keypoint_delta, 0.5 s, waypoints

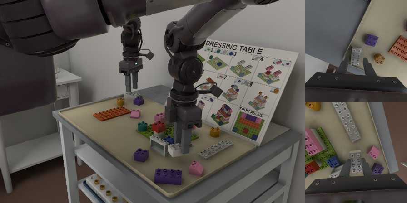R 78 371 657, 0 100 0, 34 0 -94, 31. L -87 369 1145, 0 100 0, -47 0 -88, 42. Base. Camera 422, 0 35 94, 100 0 0

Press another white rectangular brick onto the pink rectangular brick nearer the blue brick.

R513452573507500469493500530 L500500500499500500499500500 B500499500
